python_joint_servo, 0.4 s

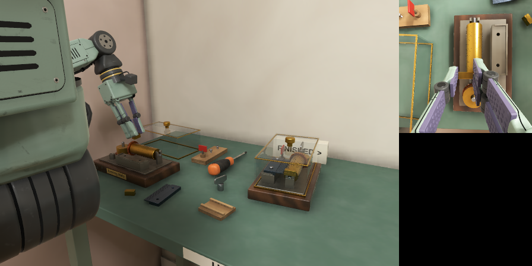R joints -78 97 77 79 62 101 92, 690 268 928, 3 -39 -92, -99 14 -8, 22. Torso joints 594. Base. Camera 80 -282 1143, 84 47 -28, 48 -88 -3
arm.servo_j([-1.359, 1.691, 1.341, 1.373, 1.089, 1.760, 1.599])
arm.gripper.move(0.022)
torso.move(0.594)
base.move(0.000, 0.000, 0.000)

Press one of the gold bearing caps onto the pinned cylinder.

arm.servo_j([-1.324, 1.713, 1.422, 1.235, 0.992, 1.835, 1.673])
arm.gripper.move(0.000)
torso.move(0.593)
